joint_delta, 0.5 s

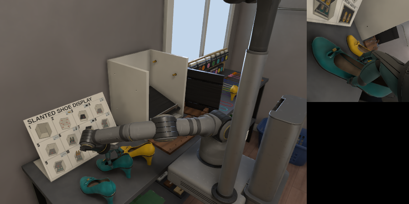R joints -72 73 -53 62 23 91 103, 409 266 67, -25 -5 -97, 19 -98 0, 49, tips 12 9 105, 20 71 106, 5 69 105. Torso joints 573. Base. Camera -218 743 773, 58 -68 -45, -76 -66 2

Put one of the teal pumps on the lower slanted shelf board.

R475385438546418498332485t502526495i499485499m500488497 B500500500
